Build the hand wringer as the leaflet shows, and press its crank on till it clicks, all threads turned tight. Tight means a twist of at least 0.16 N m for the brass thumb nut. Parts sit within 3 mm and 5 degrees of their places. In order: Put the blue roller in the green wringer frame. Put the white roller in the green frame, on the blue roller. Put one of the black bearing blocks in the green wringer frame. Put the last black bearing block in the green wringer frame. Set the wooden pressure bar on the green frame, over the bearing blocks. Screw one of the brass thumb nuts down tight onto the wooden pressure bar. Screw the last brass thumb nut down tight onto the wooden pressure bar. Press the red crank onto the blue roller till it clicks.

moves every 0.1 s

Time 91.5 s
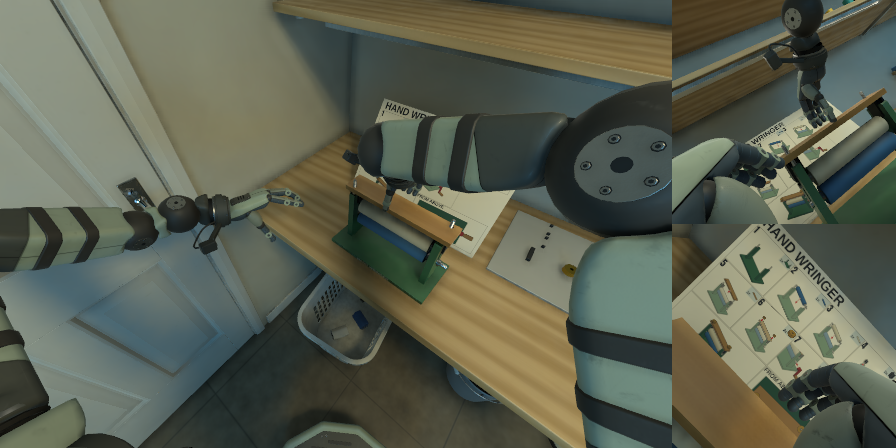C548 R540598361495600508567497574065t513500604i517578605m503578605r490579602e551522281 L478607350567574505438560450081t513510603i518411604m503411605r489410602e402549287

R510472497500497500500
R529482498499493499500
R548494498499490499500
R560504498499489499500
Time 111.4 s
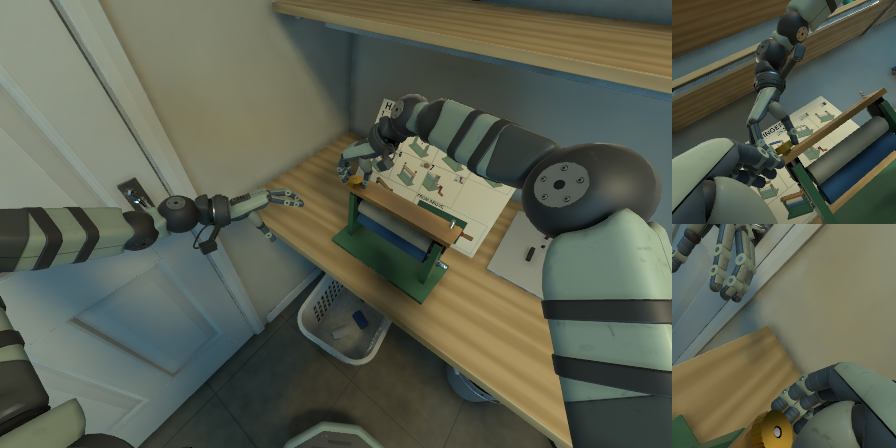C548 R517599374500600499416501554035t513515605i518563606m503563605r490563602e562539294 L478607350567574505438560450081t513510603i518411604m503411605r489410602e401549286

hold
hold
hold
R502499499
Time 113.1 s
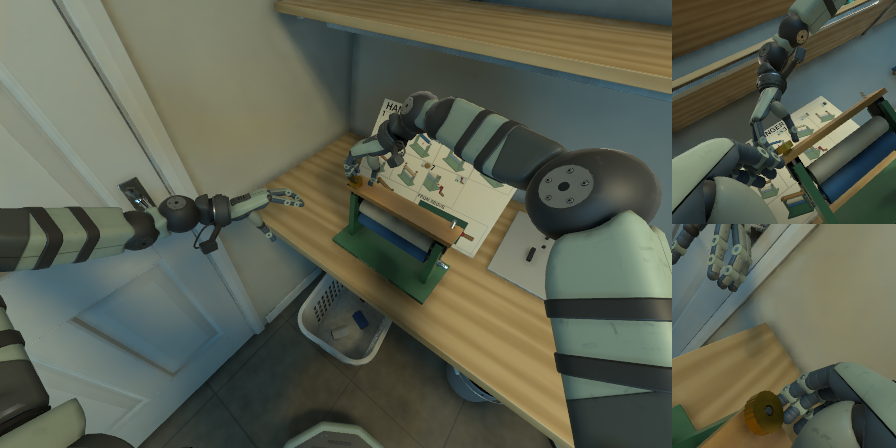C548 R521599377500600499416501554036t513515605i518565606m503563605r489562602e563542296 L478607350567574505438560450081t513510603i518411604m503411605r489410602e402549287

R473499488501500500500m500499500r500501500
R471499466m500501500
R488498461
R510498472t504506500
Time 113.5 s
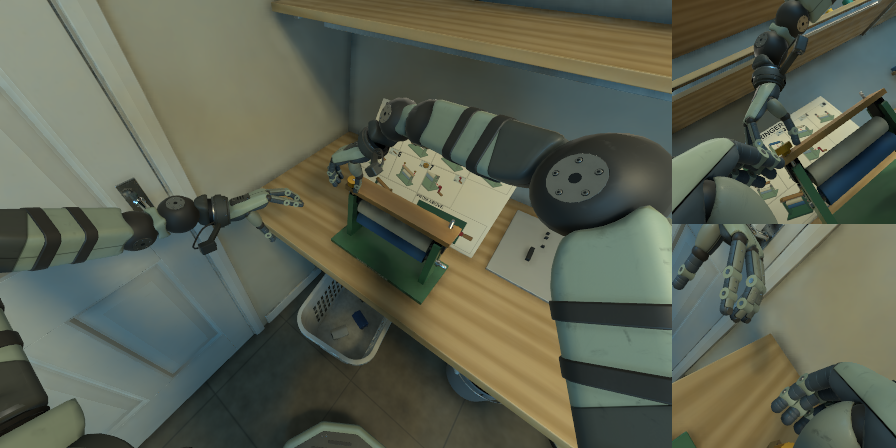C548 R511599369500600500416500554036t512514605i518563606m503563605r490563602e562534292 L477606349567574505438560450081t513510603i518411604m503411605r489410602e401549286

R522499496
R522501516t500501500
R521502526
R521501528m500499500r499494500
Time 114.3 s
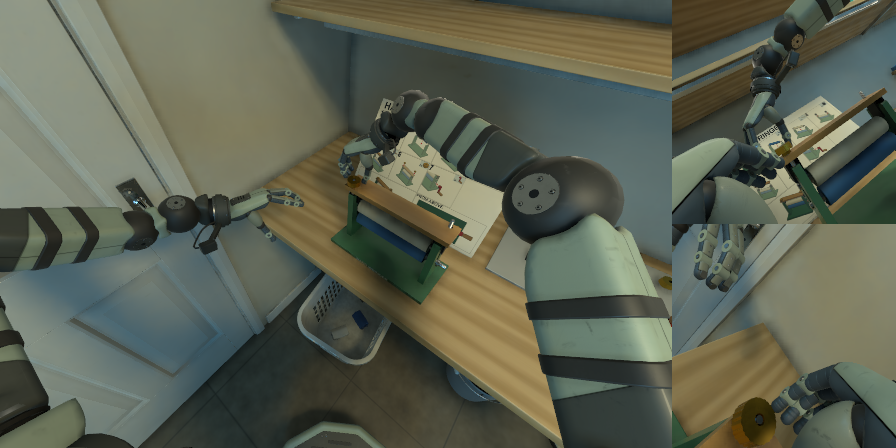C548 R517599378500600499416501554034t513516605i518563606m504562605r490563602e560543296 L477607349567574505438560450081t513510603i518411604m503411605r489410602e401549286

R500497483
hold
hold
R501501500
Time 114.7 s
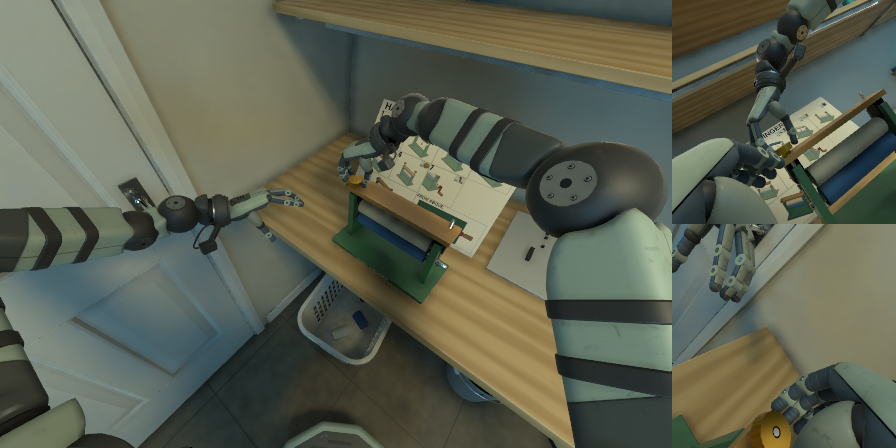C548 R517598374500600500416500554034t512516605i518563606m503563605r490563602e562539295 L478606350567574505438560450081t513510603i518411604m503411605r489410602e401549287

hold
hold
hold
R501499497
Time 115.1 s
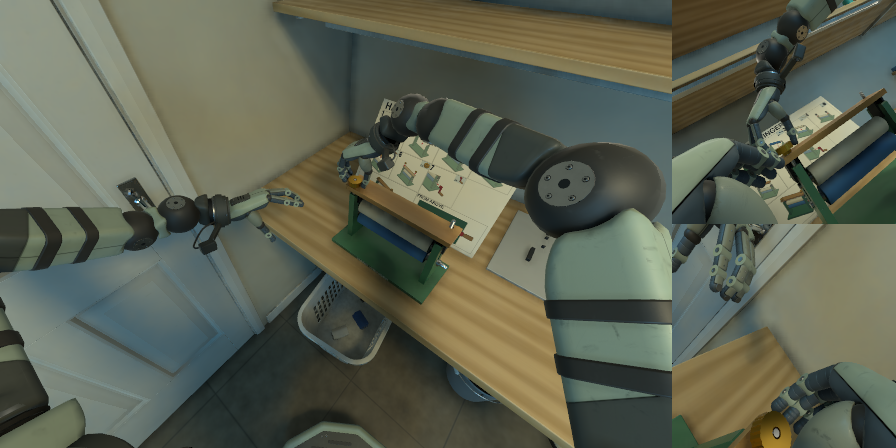C548 R517599374500600500416500554034t512516605i518563606m503563605r490563602e562539294 L478606350567574505438560450081t513510603i518411604m503411605r489410602e401549287

hold
hold
R501499500500501500500t500503500i500498500m500498500r500499500
R501499500500503500500t500506500i500494500m500495500r500495500
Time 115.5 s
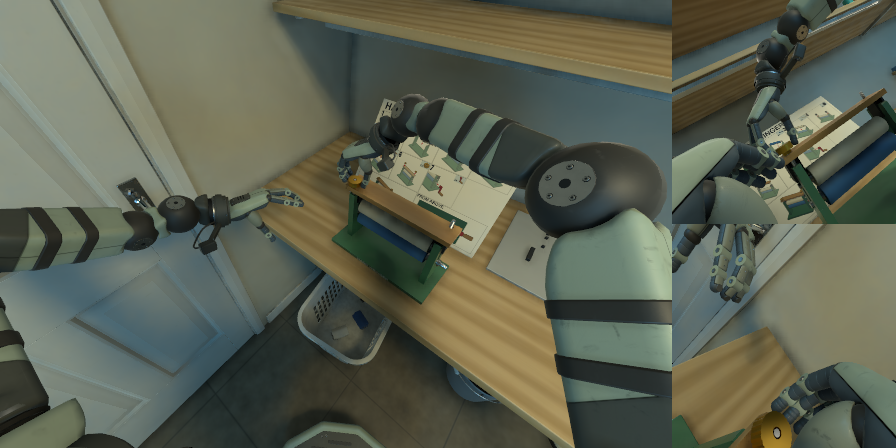C548 R517599374500600500416500554033t512516605i518562606m503562605r490563602e562539294 L478607350567574505438560450081t513510603i518411604m503411605r489410602e401549287

R501499499500504500500t500506500m500495500
R501499498500504500500t500501500i500494500m500495500r500495500
R501500498500504500500i500499500m500495500r500495500
R500500499500504500500m500497500r500495500
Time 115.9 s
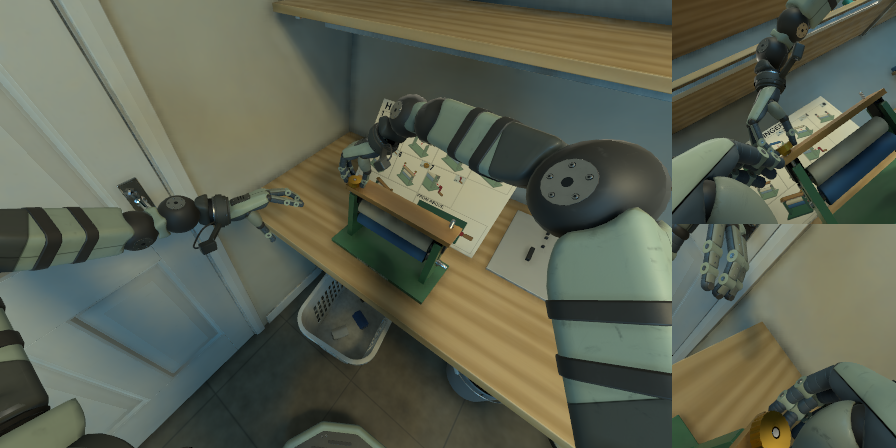C548 R517599374500600499419501559027t512518605i518558606m503557606r490557602e562538294 L478606350567574505438560450081t513510603i518411604m503411605r489410602e401549287

R501499498500506500500t502515497i499492498m500497499r500494500
R501499498500509500500t503527492i499487496m500496498
R502499498500513500500i499487496m500495498
R501499499501516500500t504526491i499486495m500493497
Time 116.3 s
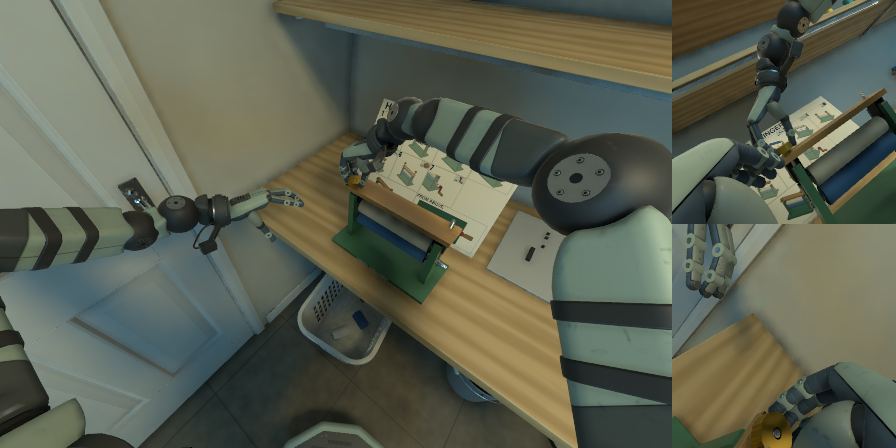C548 R517599374500600499427501568024t510521605i518557605m503558606r490551602e561535292 L478606350567574505438560450081t513510603i518411604m503411605r489410602e401549287

R501499500501517500500t505527490i499484495m501491496
R501499500500517500500t507530488i499483494m501490496
R501499499500517500500t508531487i499482494
R501499499500517500500
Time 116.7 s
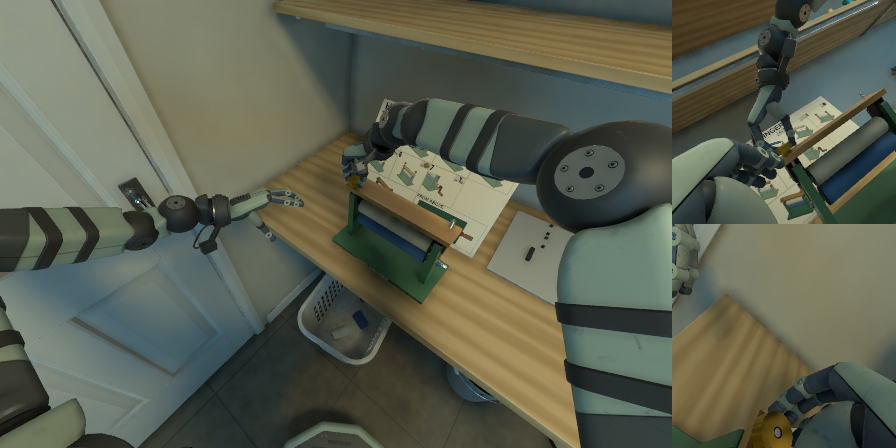C548 R517599374500600499443501582023t508521604i518556605m504557605r490551602e559532290 L478606350567574505438560450081t513510603i518411604m503411605r489410602e402549287

R501499499500517500500t510531488
R501499499500517500500
R501499499500513500500t512530488m500490496
R501499499500509500500
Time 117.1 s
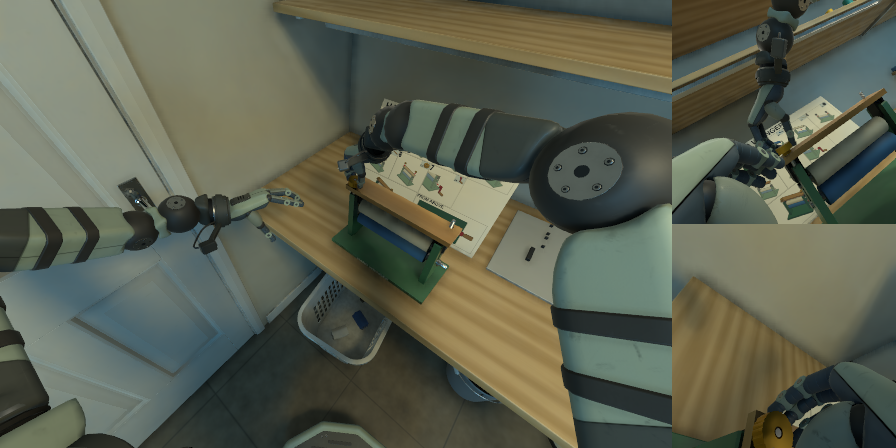C548 R517599374500600499465501594022t506522604i519556605m504557605r490551602e556530289 L478607350567574505438560450081t513510603i518411604m503411605r489410602e402549287

R501499499500506500500t515531488
R501499499500506500500
R501499499500506500500
R501499499501506500500t516531487
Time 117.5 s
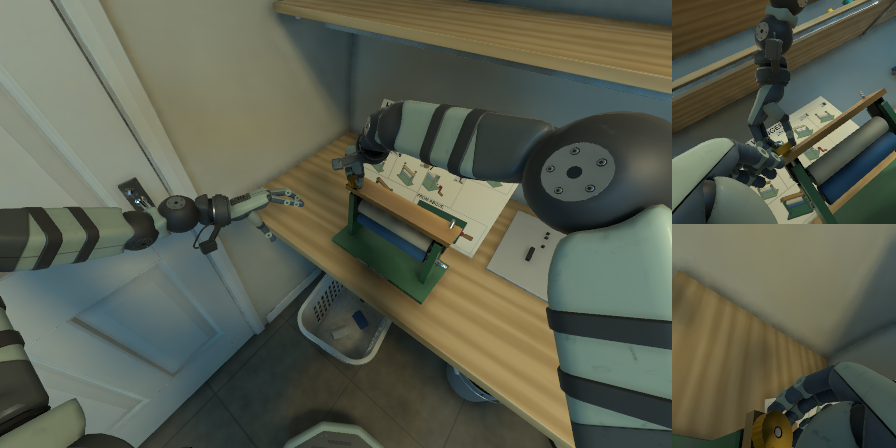C548 R517599374500600499472501596022t506522604i519556605m504557605r490551602e554530288 L478606350567574505438560450081t513510603i518411604m503411605r489410602e401549287

hold
R501499499500502500500
R501499499500500500500t517531487
hold
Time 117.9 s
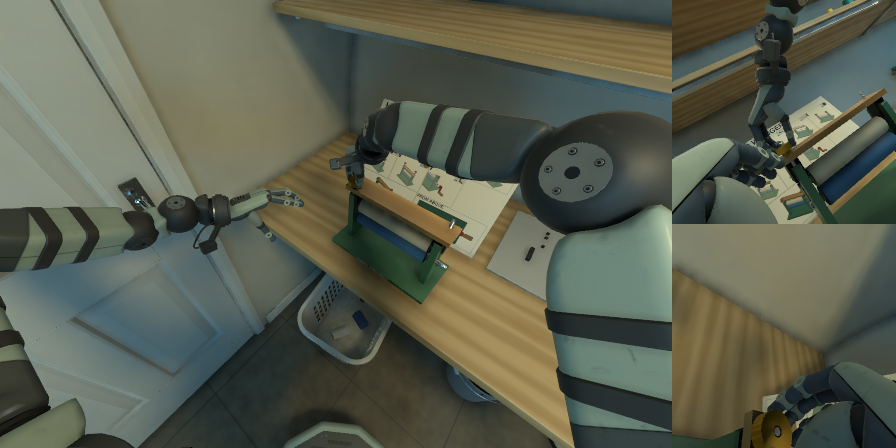C548 R517599375500600500476500597022t507522604i519556605m504556605r490551602e554529288 L478606350567574505438560450081t513510603i518411604m503411605r489410602e401549287

hold
Rt516531486i498481493m500491497
hold
Rt513524491i498486495m500494498
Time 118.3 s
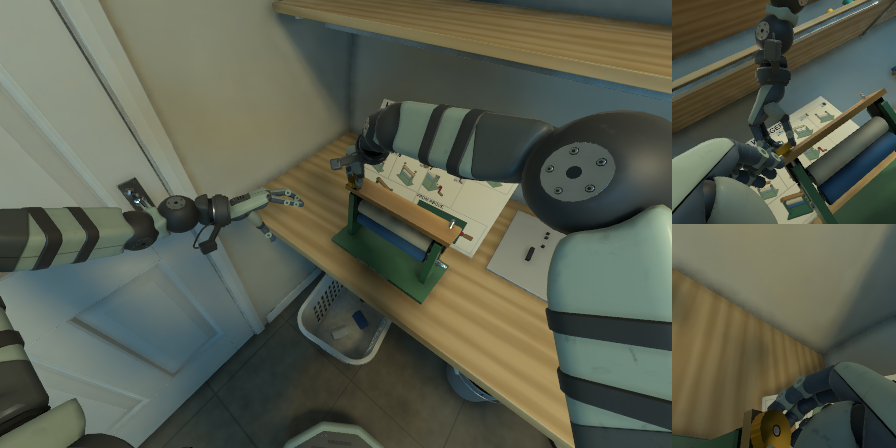C548 R517599375500600500475500597022t509522604i519556605m503556605r490551602e554529288 L478606350567574505438560450081t513510603i518411604m503411605r489410602e401549287

Rt505509499i499495499m500498500
Rt499500500i500501500m500501500
Rt500499500r500501500
Ri500501500m500501500r500502500
Rt501500500i500501500m500501500
Rt502498500i500503500m500504500r500504500
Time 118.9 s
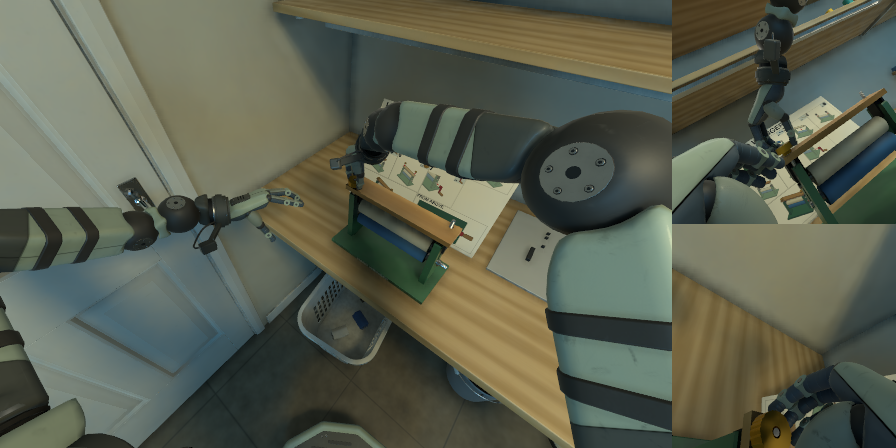C548 R517599375500600500476500597026t507519604i519558606m503558605r490552602e553529288 L478607350567574505438560450081t513510603i518411604m503411605r489410602e401549287

Rt503493500i500506500m500508500r500509500
R501500498t505490500i499509500m500510500r500514500
Rt504492500m500508500r500512500
Rt502497500m500504500
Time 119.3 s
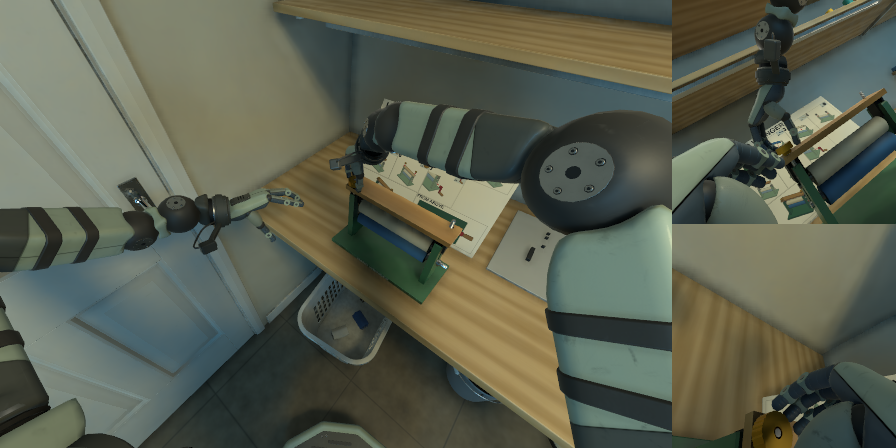C548 R517599374500600500476500597041t511512604i518565606m503566605r490563602e554529288 L478606350567574505438560450081t513510603i518411604m503411605r489410602e402549287

Rt501500500m500501500r500503500
R501497498
R501488498
R501477498
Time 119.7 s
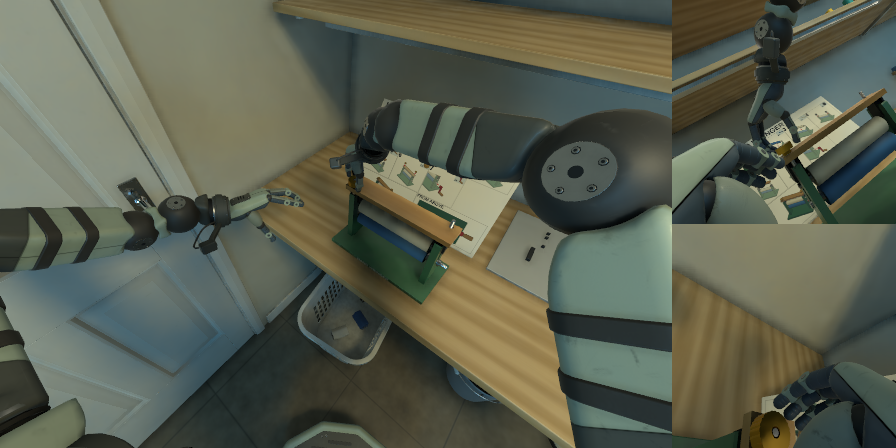C548 R517597374500600500476500597045t512511604i518567606m503568605r490568602e553529288 L478607350567574505438560450081t513510603i518411604m503411605r489410602e402549287

R501468499
R501466498
R501477498
hold
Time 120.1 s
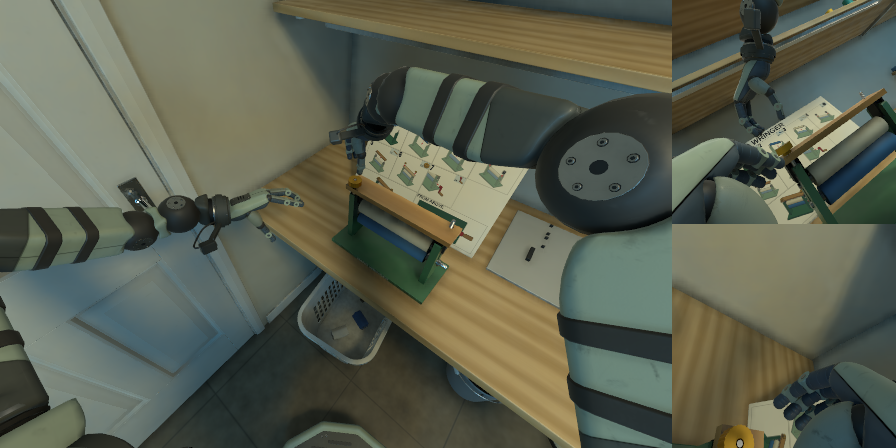C548 R517586374500600500476500597045t512511604i518567606m503568605r490568602e552525285 L478606350567574505438560450081t513510603i518411604m503411605r489410602e402549287

hold
hold
hold
hold
hold
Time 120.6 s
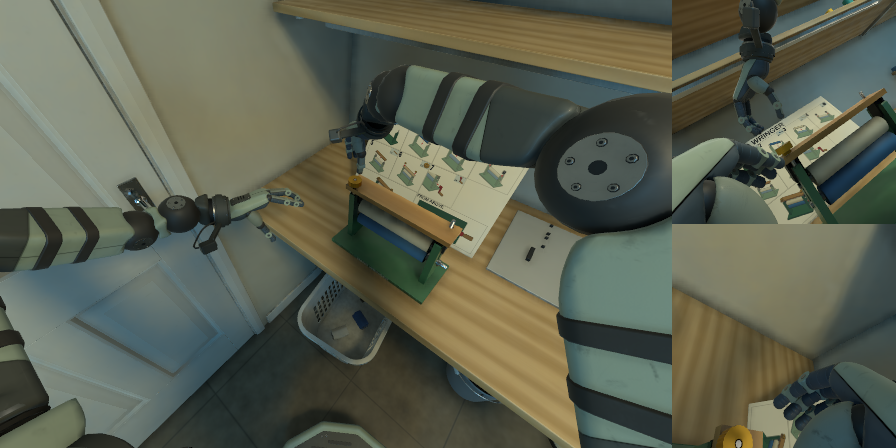C548 R517585374500600500476500597045t512511604i518567606m503568605r490568602e552525285 L478606350567574505438560450081t513510603i518411604m503411605r489410602e402549287

R502499499
hold
hold
hold
B500499500
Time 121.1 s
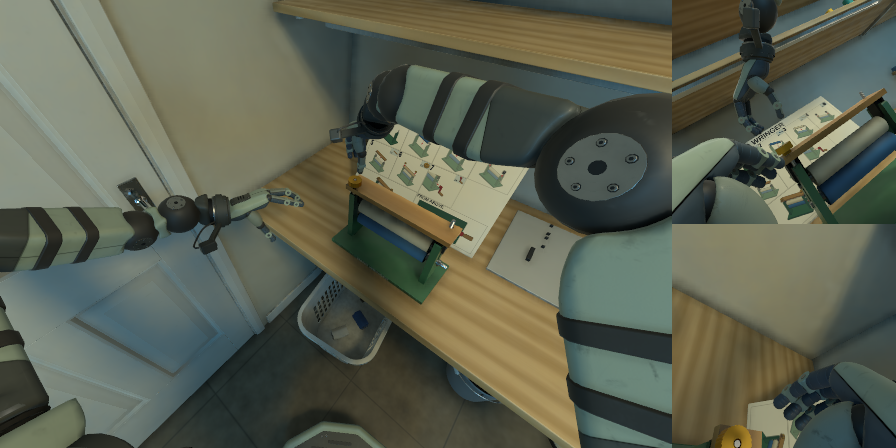C548 R517585375500600500476500597045t512511604i518567606m503568605r490568602e552525285 L478606350567574505438560450081t513510603i518411604m503411605r489410602e402549287

B497493500
B493481500
B487467500
B483455500
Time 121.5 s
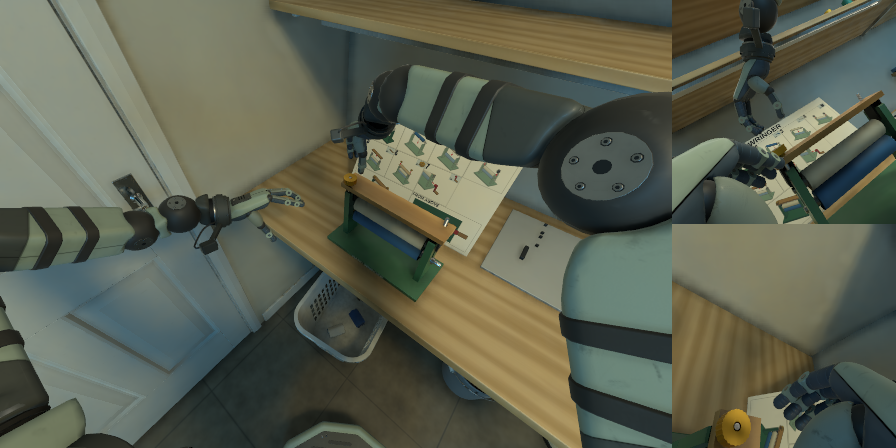C548 R518585374501600500476500597045t512511604i518567606m503568605r490568602e556525283 L479607349568573505438560450081t513510603i518411604m503411605r489410602e404549285

B480447500
B478443500
B478442500
B479445500
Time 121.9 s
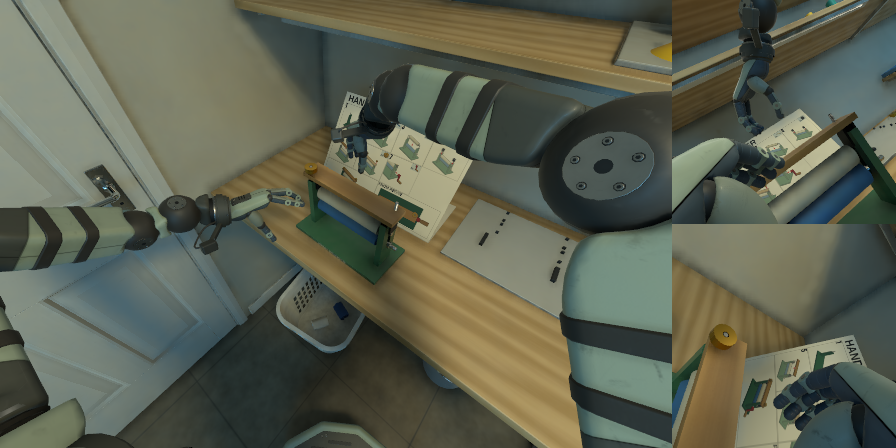C548 R517585374500600500476500597045t512511604i518567606m503568605r490568602e552525285 L478606350567574505438560450081t513510603i518411604m503411605r489410602e401549287

B482452501
B485462500
B490474500
B495488500
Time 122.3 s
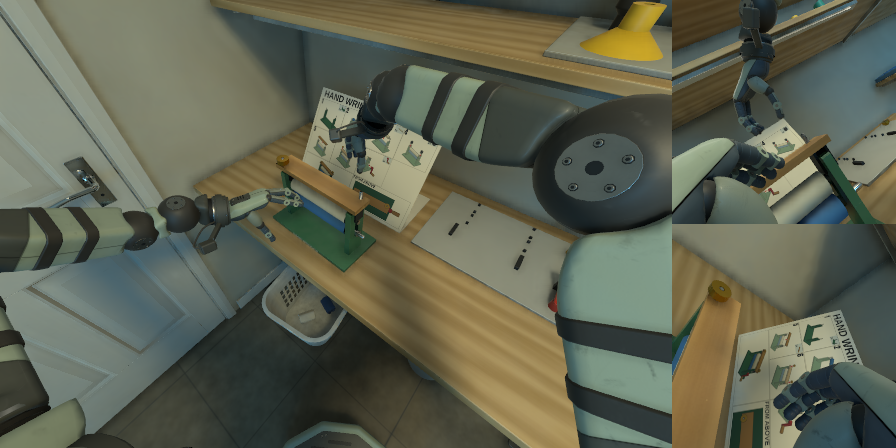C548 R516585375500600500476500597045t512511604i518567606m503568605r490568602e550525286 L477606350567574505438560450081t513510603i518411604m503411605r489410602e400549288

hold
hold
hold
hold
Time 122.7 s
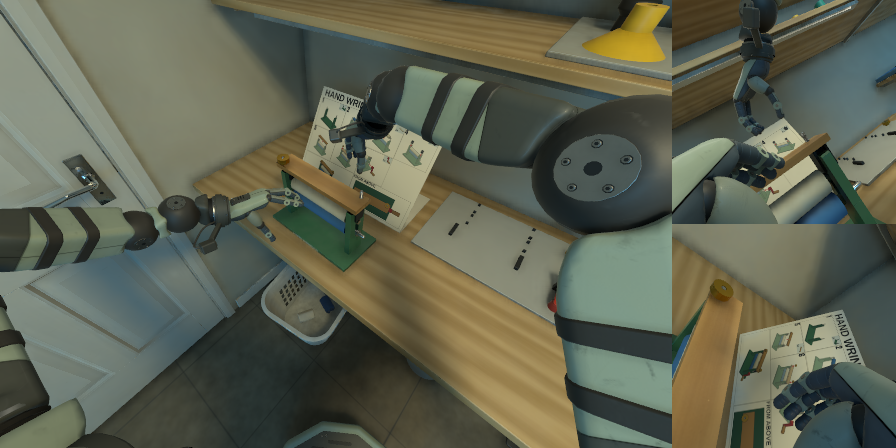C548 R517586375500600500476500597045t512511604i518567606m503568605r490568602e553525285 L478607350567574505438560450081t513510603i518411604m503411605r489410602e402549286

hold
hold
hold
hold
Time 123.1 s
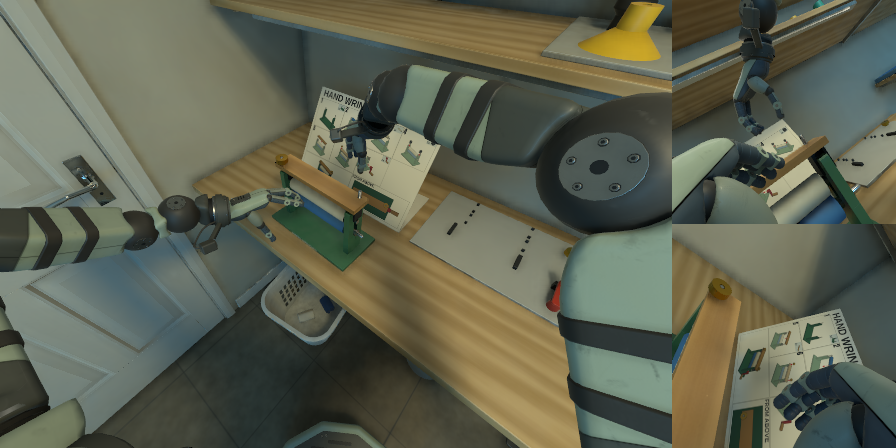C548 R517585375500600500476500597045t512511604i518567606m503568605r490568602e552525285 L478606350567574505438560450081t513510603i518411604m503411605r489410602e401549287

hold
hold
R516504496500503500500
R531510495500506500500
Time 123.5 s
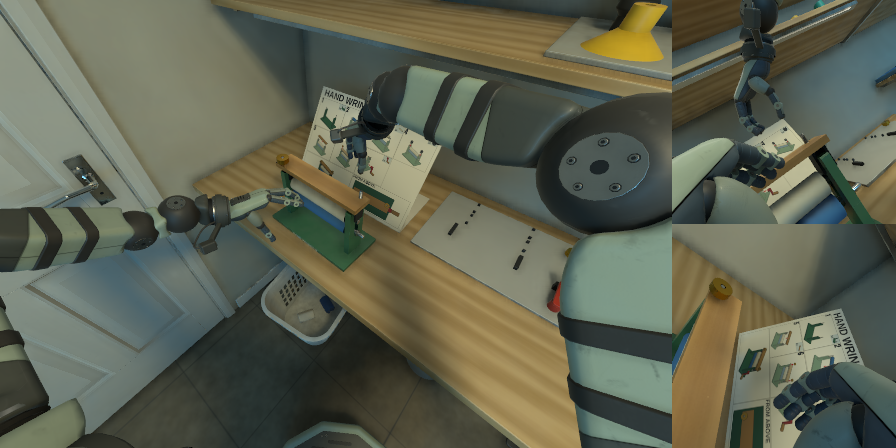C548 R519586374500600500477500597045t512511604i518567606m503568605r490568602e554525284 L478607350567574505438560450081t513510603i518411604m503411605r489410602e402549287

R544516494500509500500
R551520494501510500500
R555523493501511500500
R557524493500511500500
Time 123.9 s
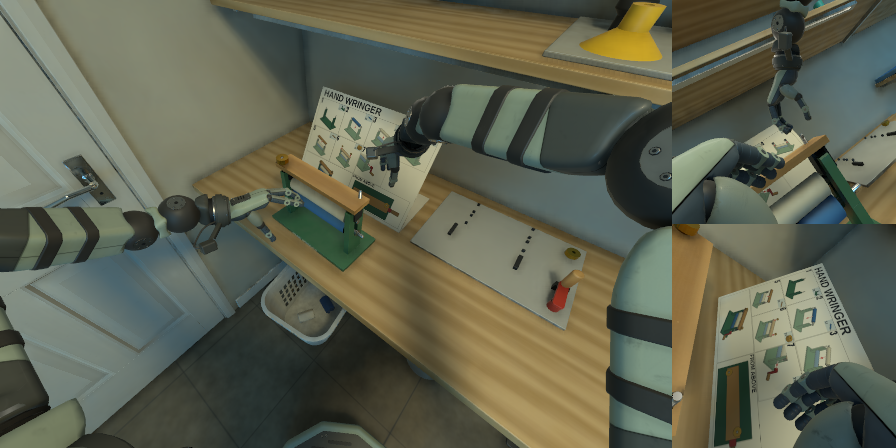C548 R538594372500600501491499600045t512511604i518567606m503568605r490568602e565523283 L478606350567574505438560450081t513510603i518411604m503411605r489410602e401549287

R558525493500511500500
R558525493500510500500
R559525492500510500500
R559524492500510500500
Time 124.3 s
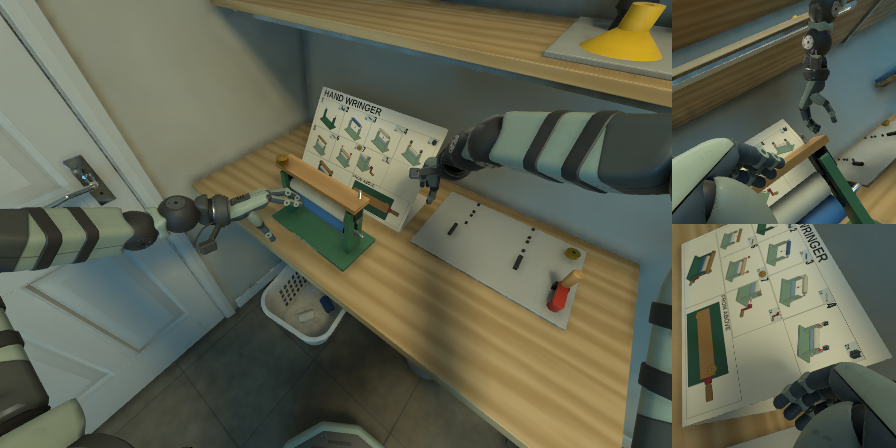C548 R562605370500600501506499600045t512511604i518567606m503568605r490568602e577525282 L477606350567574505438560450081t513510603i518411604m503411605r489410602e401549287

R559523492500510500500
R560521491500509500500
R560520491500509500500
R560520490500508500500e529517497
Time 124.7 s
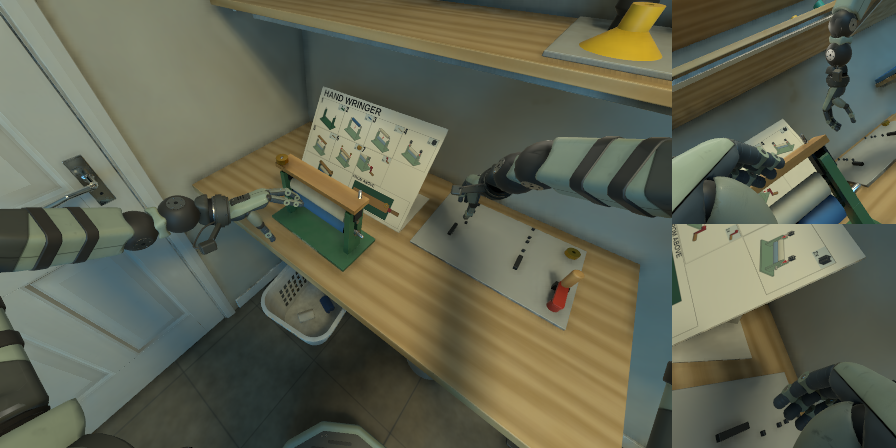C548 R584613367500600500518500598045t512511604i518567606m503568605r490568602e589529280 L477607350567574505438560450081t513510603i518411604m503411605r489410602e401549287

R560519490500508500500e528518496
R560518490500508500500e526518496
R560516489500508500500
R560515489500507500500
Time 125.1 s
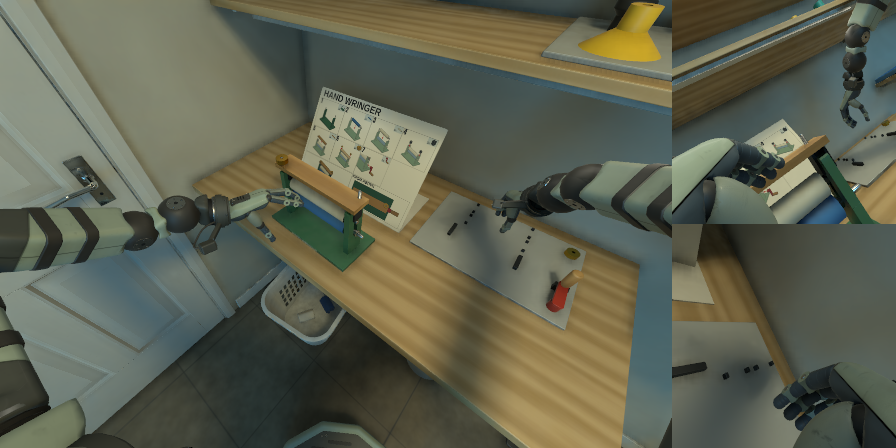C548 R612622362500600500531500595045t512511604i518567606m503568605r490568602e600536277 L477607350567574505438560450081t513510603i518411604m503411605r489410602e401549287

R561514489500507500500
R561513489500507500500
R561512489500507500500
R559511489500507500500
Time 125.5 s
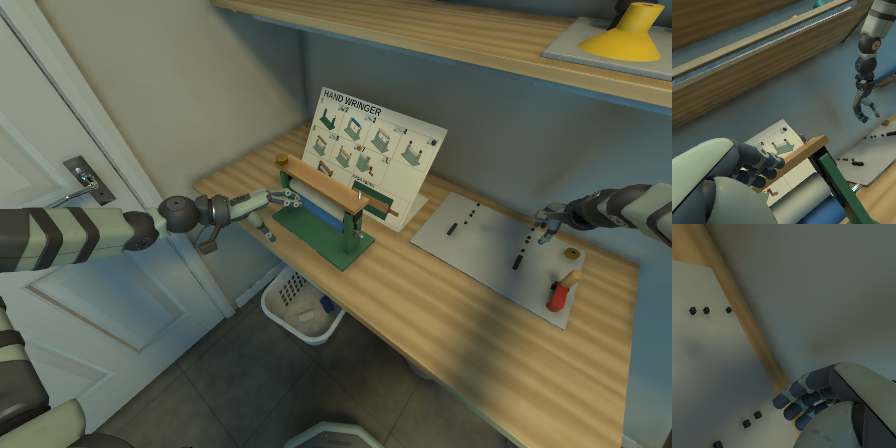C548 R637628358499600500540501591045t512511604i518567606m503568605r490568602e608545276 L477607350567574505438560450081t513510603i518411604m503411605r489410602e401549287

R555509490500507500500
R548507492500506500500
R539504494500505499500
R529502495500504499500
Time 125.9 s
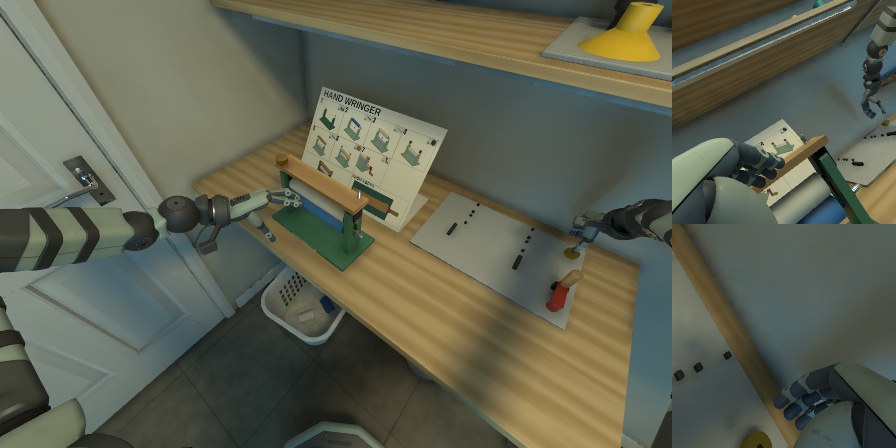C548 R658632355499600499548501588045t512511604i518567606m503568605r490568602e612555277 L477607350567574505438560450081t513510603i518411604m503411605r489410602e401549287

R515500497500503500500
R504499498
hold
hold
hold
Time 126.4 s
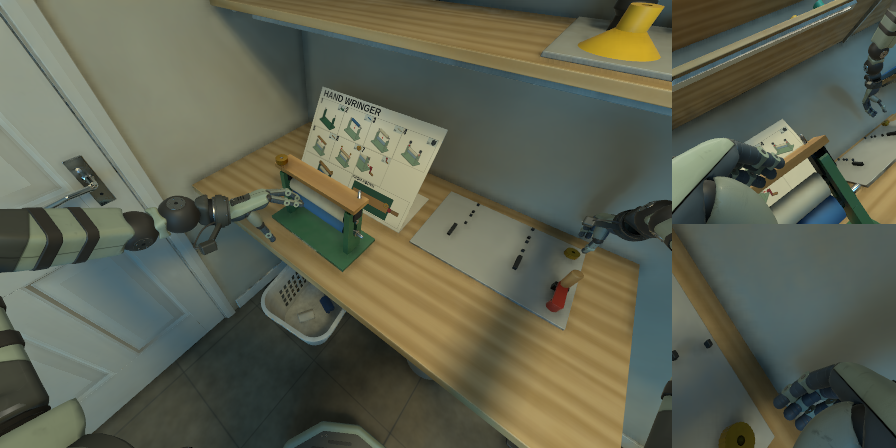C548 R662632354499600499551501586045t512511604i518567606m503568605r490568602e612558277 L477607350567574505438560450081t513510603i518411604m503411605r489410602e401549287

hold
R498499499
R498499500
R498499499
hold
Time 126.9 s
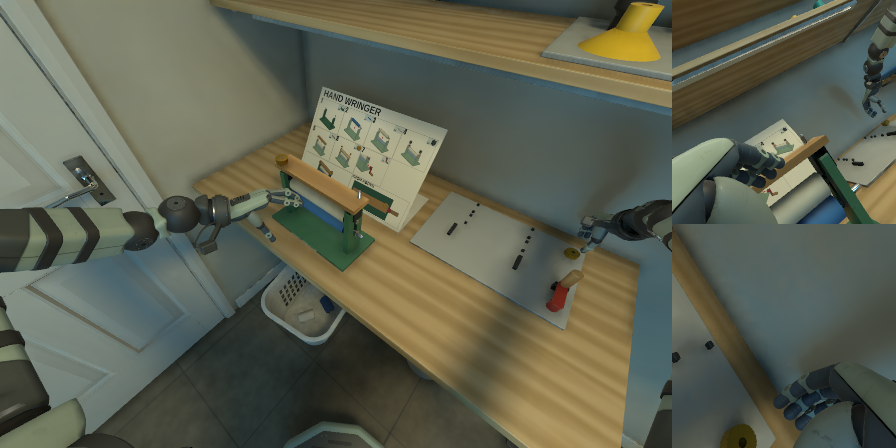C548 R662632354499600499551501586045t512511604i518567606m503568605r490568602e612558277 L477607350567574505438560450081t513510603i518411604m503411605r489410602e401549287

hold
R500508499
R501517499501500499500
R501522499
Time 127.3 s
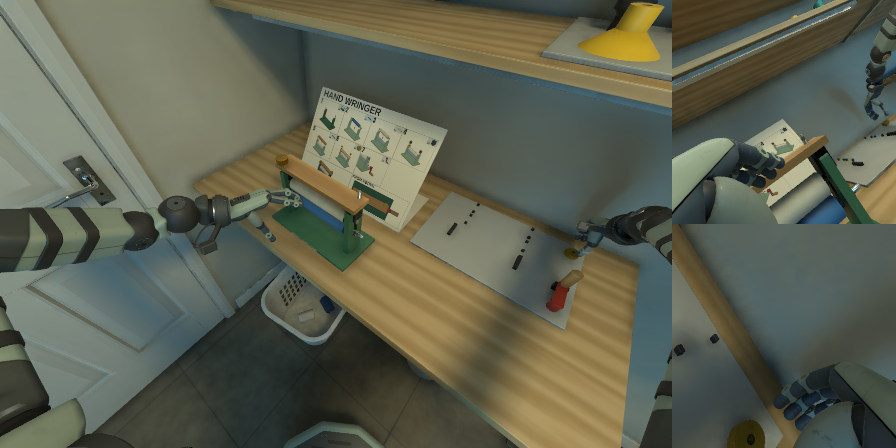C548 R663637355500600500551500586045t512511604i518567606m503568605r490568602e612561278 L477607350567574505438560450081t513510603i518411604m503411605r489410602e401549287

R501521499
R500517499
R499512499
R498505499
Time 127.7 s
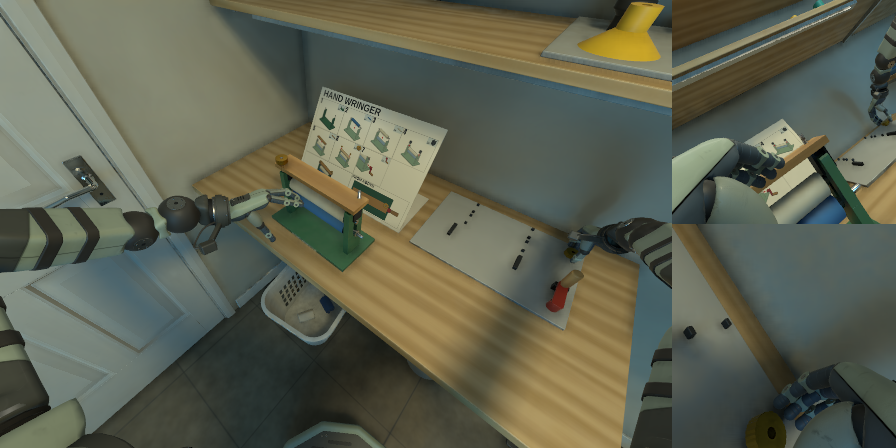C548 R663644355500600500551500586045t512511604i518567606m503568605r490568602e612567279 L477607350567574505438560450081t513510603i518411604m503411605r489410602e401549287

R498501498
hold
hold
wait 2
R499500499t500504500i500496500m500497500r500496500
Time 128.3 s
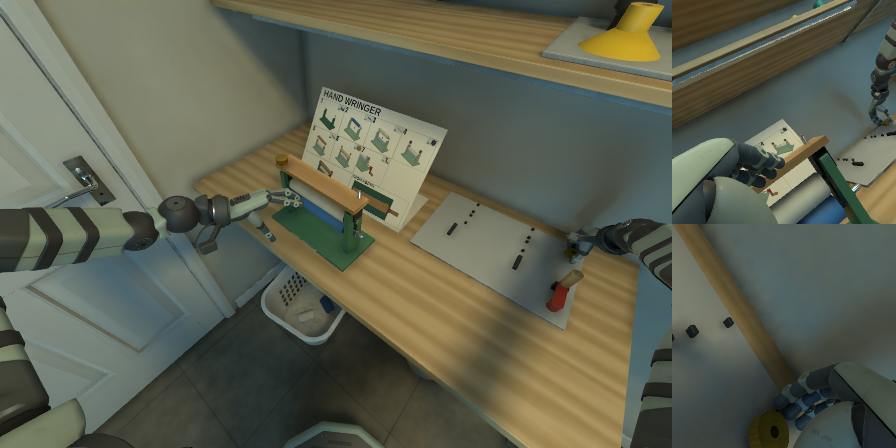C548 R663644354500600500551500586044t512511604i518567606m503568605r490568602e612567279 L477607350567574505438560450081t513510603i518411604m503411605r489410602e401549287

R498500499t500506500i500495500m500495500r500495500
Ri500495500m500495500r500495500
Rt500505500i500494500m500495500r500495500
Rt500504500i500494500m500495500r500495500
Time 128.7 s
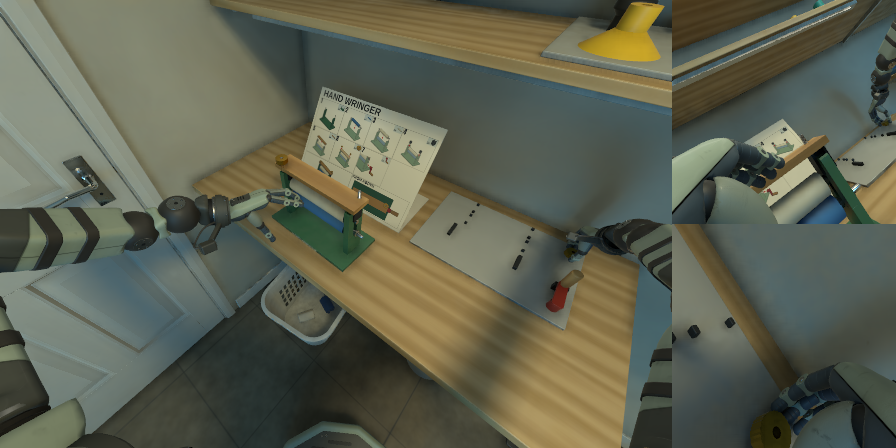C548 R662644355500600500551500586032t513517604i518561606m503562605r490561602e612567279 L477607350567574505438560450081t513510603i518411604m503411605r489410602e401549287

Rt500504500i500494500m500495500r500495500
Rt500504500i500494500m500495500r500495500
Rt500499500i500499500m500495500r500495500
Rm500495500r500495500
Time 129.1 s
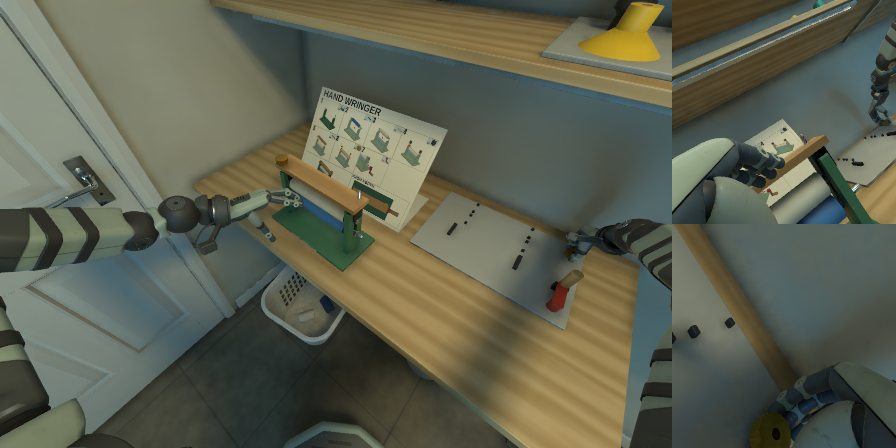C548 R662644355500600500551500586027t512517605i518558606m503557605r490555602e612567279 L477607350567574505438560450081t513510603i518411604m503411605r489410602e401549287

Rt500503499i500496499m501500500r500494500
Rt501511498i500493498m500500499
R499497498t501514497i500492498m500500499
R499489498m500498499
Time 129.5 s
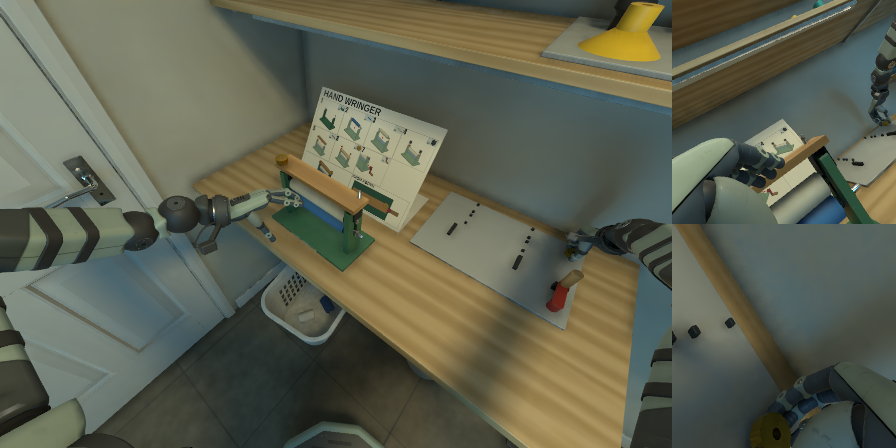C548 R662644354500600500551500586025t513519604i518556606m503557605r490550602e612567279 L477607350567574505438560450081t513510603i518411604m503411605r489410602e401549287

R498479499500499500500t501511498m500497499
R489477498500495500500t501510498i499492498
R477480497500490500500
R461482497500487500500t501512498i499491498m500496499
